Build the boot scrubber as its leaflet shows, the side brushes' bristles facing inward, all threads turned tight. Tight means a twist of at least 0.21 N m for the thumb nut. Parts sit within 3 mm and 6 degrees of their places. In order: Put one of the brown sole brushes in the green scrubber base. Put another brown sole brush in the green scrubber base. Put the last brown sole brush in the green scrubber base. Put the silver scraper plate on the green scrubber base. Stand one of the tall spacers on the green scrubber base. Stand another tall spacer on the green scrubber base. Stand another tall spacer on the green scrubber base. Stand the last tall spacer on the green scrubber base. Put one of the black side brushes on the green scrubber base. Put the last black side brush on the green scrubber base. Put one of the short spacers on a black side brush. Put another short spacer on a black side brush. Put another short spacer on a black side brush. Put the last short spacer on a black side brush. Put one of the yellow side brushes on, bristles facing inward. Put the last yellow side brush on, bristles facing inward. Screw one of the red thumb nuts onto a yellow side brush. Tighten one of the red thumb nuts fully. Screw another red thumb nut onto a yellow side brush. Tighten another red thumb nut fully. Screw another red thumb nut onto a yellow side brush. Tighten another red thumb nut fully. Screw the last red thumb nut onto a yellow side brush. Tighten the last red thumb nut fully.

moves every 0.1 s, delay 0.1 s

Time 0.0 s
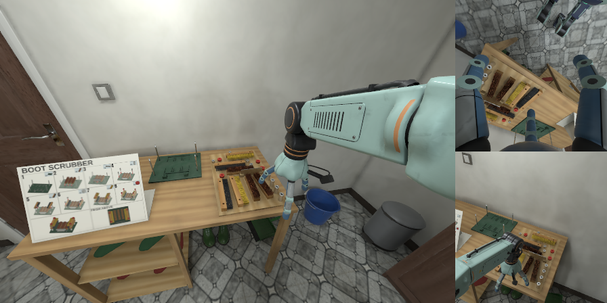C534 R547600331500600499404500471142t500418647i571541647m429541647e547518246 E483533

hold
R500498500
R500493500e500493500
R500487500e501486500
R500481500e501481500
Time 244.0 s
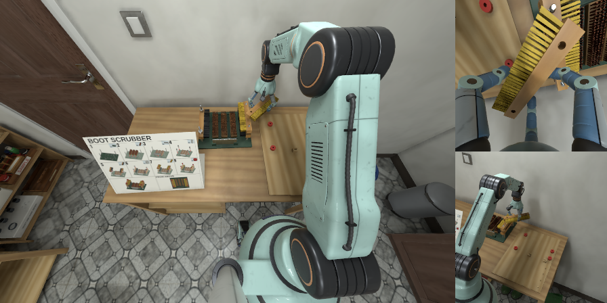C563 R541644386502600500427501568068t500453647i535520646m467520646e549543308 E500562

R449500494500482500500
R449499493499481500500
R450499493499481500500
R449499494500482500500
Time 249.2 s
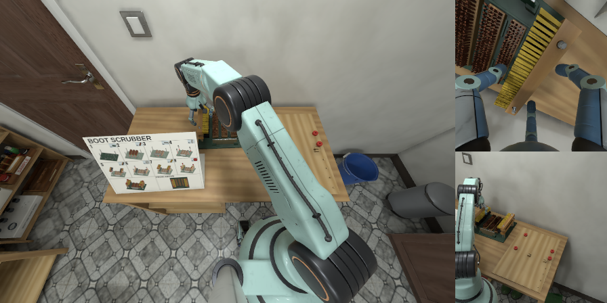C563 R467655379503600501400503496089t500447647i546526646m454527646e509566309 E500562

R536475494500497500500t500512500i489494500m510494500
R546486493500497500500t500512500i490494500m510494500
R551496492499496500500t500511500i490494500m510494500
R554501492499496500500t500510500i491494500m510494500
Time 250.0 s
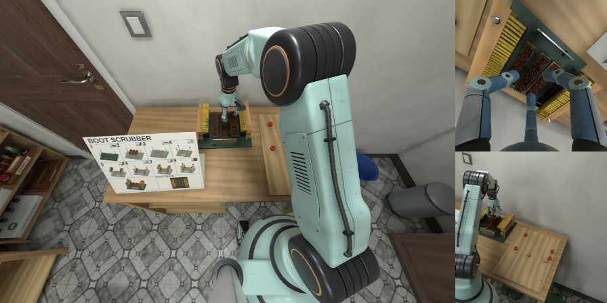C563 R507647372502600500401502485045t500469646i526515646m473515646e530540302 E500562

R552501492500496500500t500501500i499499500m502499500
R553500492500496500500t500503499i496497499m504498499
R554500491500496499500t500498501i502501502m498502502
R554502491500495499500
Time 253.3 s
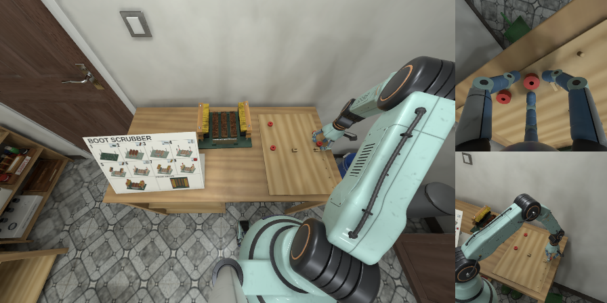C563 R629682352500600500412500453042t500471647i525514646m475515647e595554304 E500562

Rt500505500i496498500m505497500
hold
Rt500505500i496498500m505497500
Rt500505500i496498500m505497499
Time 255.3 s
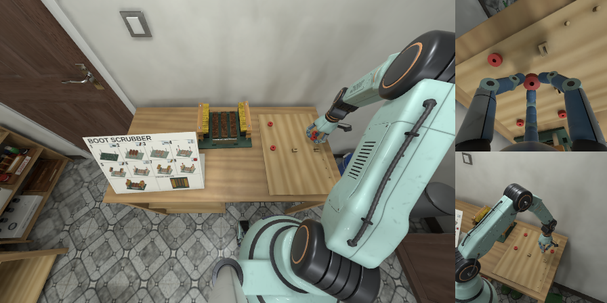C563 R611668354500600500421501439025t500480646i519511647m483510646e583542301 E500562

R450484505499486501500
R451485504499486500500
R450484505500486500500
R450483505500486501500
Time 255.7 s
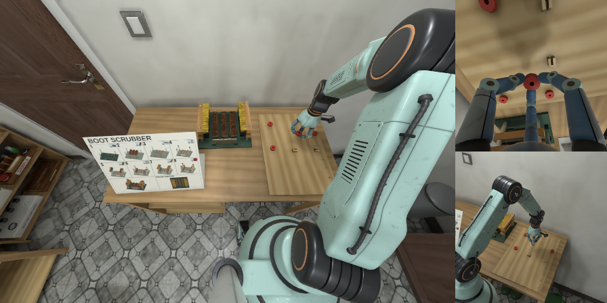C563 R590661356501600500436500423025t500480646i519511647m483510646e571535299 E500562

R451484504500486501500
R451484505500486501500
R450484506500486501500
R450484505499486501500
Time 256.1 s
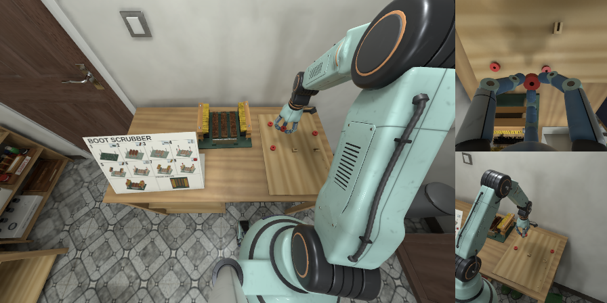C563 R568654358500600501454501411025t500480646i519511647m483510646e560530296 E500562

R450484505499486500500
R451484505500486500500
R452484504500486501500
R453485504500487501500
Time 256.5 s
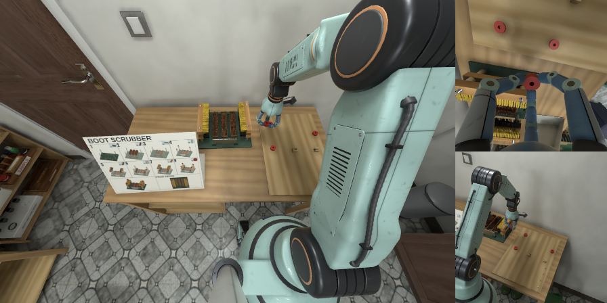C563 R546647361501600500474500403025t500480646i519511647m483510646e550528294 E500562

R465489504500490501500
R476492503500493501500
R488496501
Rt500504499i493496497
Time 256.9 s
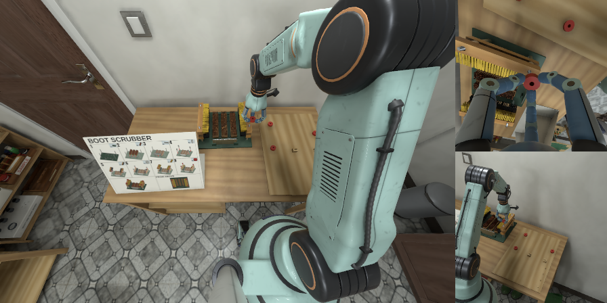C563 R530641362500600500490500400025t500480646i519511647m483510646e544528293 E500562

hold
hold
R501509501499500500500
R500518502
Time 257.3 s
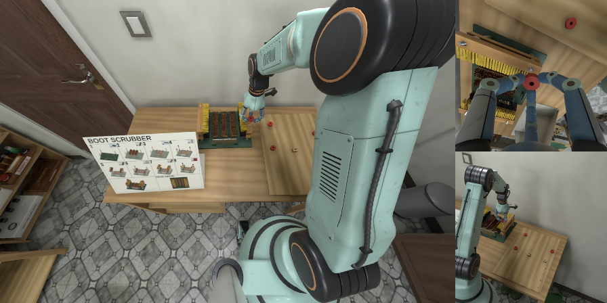C563 R529641362500600500490500400025t500480647i519511646m483510646e543528293 E500562

R500519502
R500515501
R500512499
R500509500i493497497m505496498
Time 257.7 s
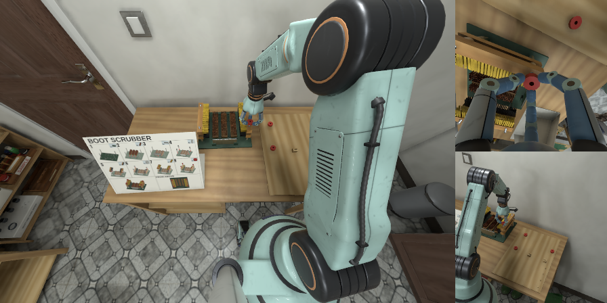C563 R529649363500600499491499400025t500480647i519511646m483510646e543531297 E500562

R500506500
R500506500
R500504500
hold
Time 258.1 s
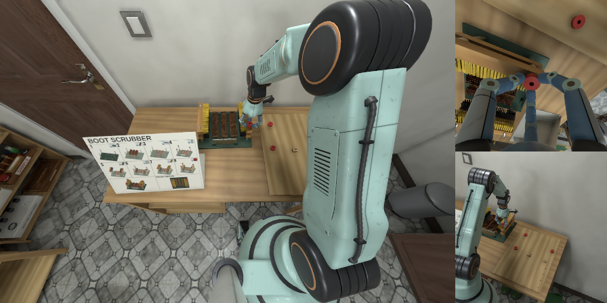C563 R529652363500600499491499400025t500480647i519511646m482510646e542533298 E500562

hold
R500501500500524499500
R500501500500549499500
R500501500500558500500
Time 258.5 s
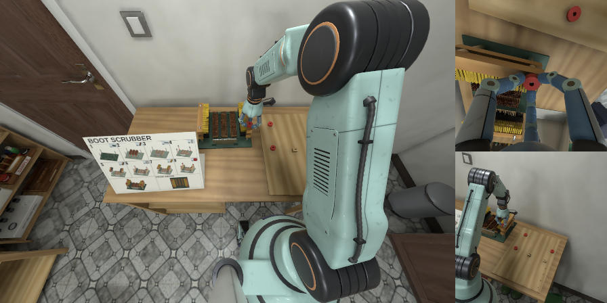C563 R529652363501600499466500406025t500480646i519511646m483510646e542533298 E500562

R500501500500559500500
R500501500500559500500
R500501500500559500500
R500501500500559500500
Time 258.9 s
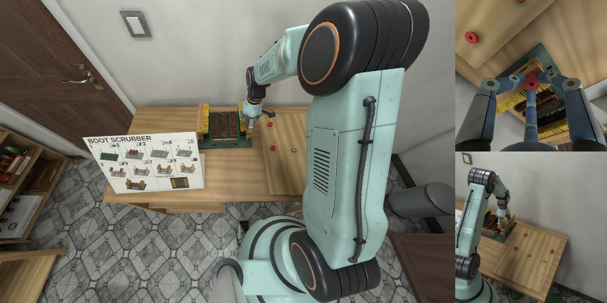C563 R529652363500600499406500467025t500480647i519510646m483510646e542533298 E500562

R499501500500559500500
R499501500500559500500
R499501500500558500500
R499501500500558500500
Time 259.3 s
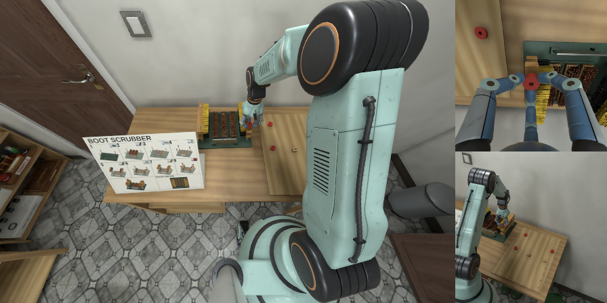C563 R529652363501600499416501554025t500479647i519510646m483509646e542533298 E500562

R499501500500558500500
R499501501500558500500
R499501501501559500500
R499501500501559500500
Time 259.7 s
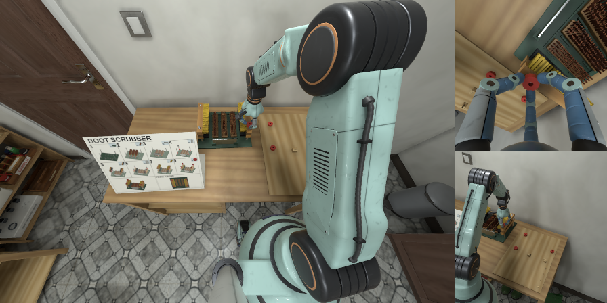C563 R529652363501600499488501599025t500479647i518510646m482509646e542533299 E500562

R499501501500559500500
R499501501500558500500
R499501501501559500500t500506498i495499498
R499501501501558500500
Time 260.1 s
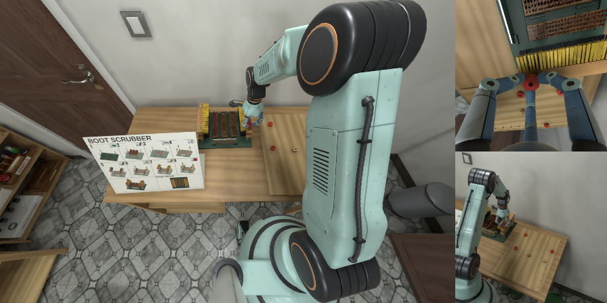C563 R529652363501600499570500571025t500479647i518510646m482510647e542533299 E500562

R499501501500559500500
R500501501500559500500
R500501501501558500500
R500501501501559500500
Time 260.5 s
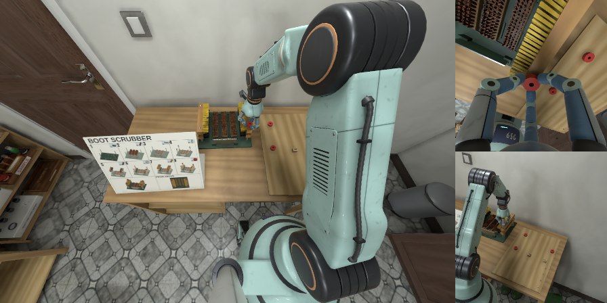C563 R529652363500600498600499491025t500480647i518511646m482510647e542533299 E500562

R500501501500559500500
R500501501500558500500t500504498i495497498m507495497
R500501501500554499500
R500501500500535499500
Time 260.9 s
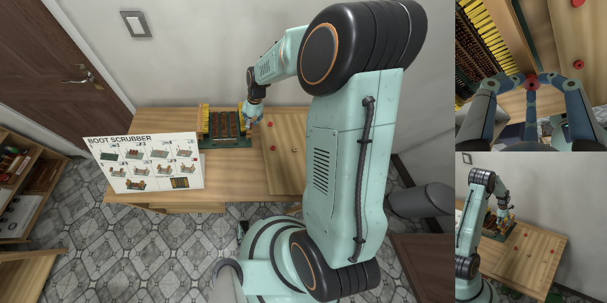C563 R529652363500600499556499417025t500480646i518511646m482511647e542533299 E500562

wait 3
Rt500502499i497499499m503497498
Rt500501500i499500500m501500500
Rt500498500i502501500m498501500
R500501501500500500500t500496500i504502500m496502500
Rt500495500i504502500m496502500
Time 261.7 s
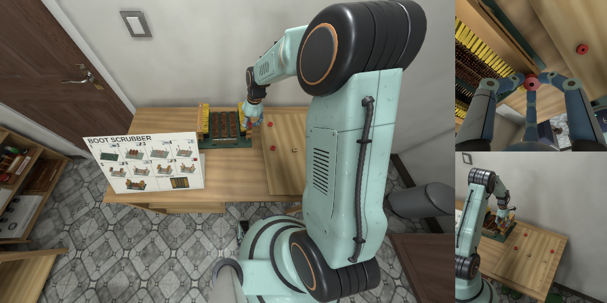C563 R529652363500600499538499407027t500479646i520511646m482511647e542533299 E500562

Ri502501500
R500499500m498501500
Rt500499500m498501500
R500500500500486500500t500499500i500501500
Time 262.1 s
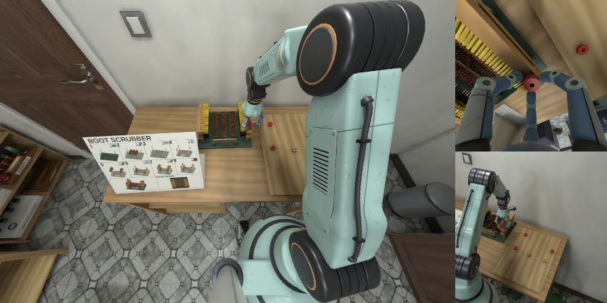C563 R529653363500600499538498407035t500474646i523513646m478513646e542533299 E500562

R500500500500463500500
R500500500500446501500
R500500500500442501500
R500500500500441500500i501500500
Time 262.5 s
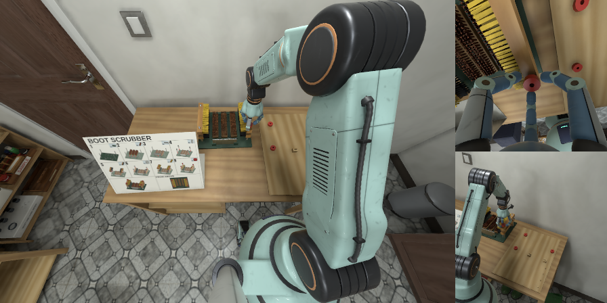C563 R529653363500600499577499436037t500473647i523514646m477514647e542533299 E500562

R500500500500441500500
R500500500500442500500
R501500500500441500500
R501500500500441501500
